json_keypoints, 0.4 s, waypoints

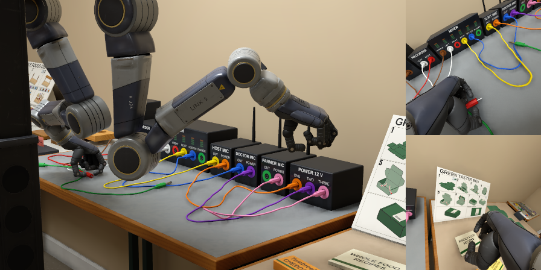R 361 -471 211, 24 4 -97, 71 -69 15, 12, tips 17 28 106, 17 66 107, 6 43 74, -10 40 66, -21 39 60. L 283 329 0, -1 -22 -98, -100 3 1, 12, tips 17 -27 106, 18 -66 108, 6 -43 74, -10 -40 66, -21 -39 60. Base. Camera -620 -1300 504, 62 75 -20, 77 -64 0
{"right": {"points": [331.6, -475.9, 326.9, 349.3, -460.1, 208.2, 372.0, -482.1, 213.0], "thumb": [17.3, 27.8, 105.8], "index": [17.4, 66.3, 107.4], "middle": [6.5, 43.3, 74.0], "ring": [-10.1, 40.1, 66.1], "little": [-21.1, 39.5, 59.7]}, "left": {"points": [285.0, 355.4, 117.2, 267.2, 329.7, 0.2, 299.4, 328.7, 0.0], "thumb": [17.5, -27.5, 106.4], "index": [17.6, -66.0, 108.2], "middle": [6.0, -43.4, 74.3], "ring": [-9.9, -40.2, 66.0], "little": [-21.5, -39.2, 59.5]}, "base": [0.0, 0.0, 0.000]}

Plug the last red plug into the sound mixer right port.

{"right": {"points": [331.8, -475.9, 326.8, 349.3, -459.9, 208.1, 372.4, -482.2, 212.9], "thumb": [17.4, 27.8, 105.8], "index": [16.9, 66.0, 107.3], "middle": [6.4, 43.4, 74.2], "ring": [-10.1, 40.0, 65.5], "little": [-21.7, 39.3, 59.1]}, "left": {"points": [285.1, 363.3, 113.8, 270.4, 337.7, -3.3, 296.3, 336.9, -3.5], "thumb": [17.5, -32.0, 106.4], "index": [17.6, -61.0, 108.2], "middle": [6.4, -44.0, 74.2], "ring": [-9.9, -40.2, 65.6], "little": [-20.9, -39.3, 58.7]}, "base": [0.2, 0.0, 0.000]}
